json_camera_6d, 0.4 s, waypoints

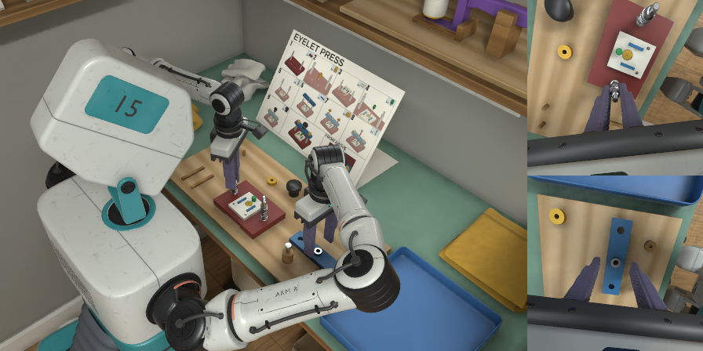R 129 159 1234, 1 73 69, -75 46 -47, 54. L -80 14 1366, 1 72 69, -33 65 -68, 16. Base. Camera 1031, -1 -72 -69
{"right": {"position": [0.129, 0.159, 1.234], "rotation": [0.658, 0.512, -0.552, -0.753, 0.456, -0.474], "gripper": 0.054}, "left": {"position": [-0.080, 0.014, 1.366], "rotation": [0.942, 0.227, -0.246, -0.335, 0.652, -0.681], "gripper": 0.016}, "base": [0.000, 0.000, 0.000]}

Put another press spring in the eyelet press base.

{"right": {"position": [0.129, 0.165, 1.240], "rotation": [0.651, 0.516, -0.556, -0.759, 0.451, -0.469], "gripper": 0.054}, "left": {"position": [-0.080, 0.016, 1.368], "rotation": [0.942, 0.226, -0.248, -0.335, 0.652, -0.680], "gripper": 0.000}, "base": [0.000, 0.000, 0.000]}
